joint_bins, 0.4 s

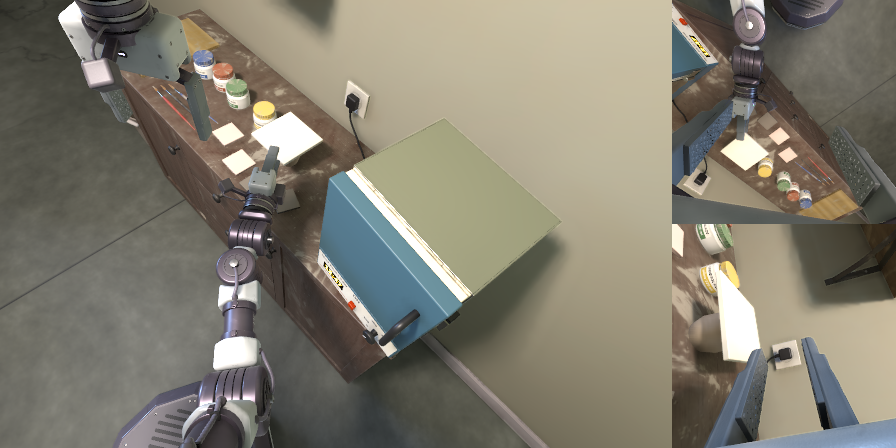R joints 18 0 -20 75 15 -3 96, 725 -112 170, 100 7 -1, 1 0 100, 36. L joints 142 -9 -137 84 -37 57 -172, 514 -29 442, 0 0 -100, 0 100 0, 104. Torso joints 823. Camera 199 -294 798, 51 1 -86, 19 -98 11

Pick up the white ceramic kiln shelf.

128 129 127 129 128 127 129 88 128 128 128 127 127 129 127 255 107
